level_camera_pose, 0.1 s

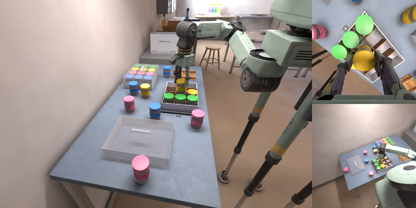R 131 367 719, 0 100 0, -57 0 82, 54. Base. Camera 506, -1 58 82, 100 1 0
R533592430500600500443500582054 B500500500

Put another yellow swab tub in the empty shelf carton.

R533598430500600500443500582052
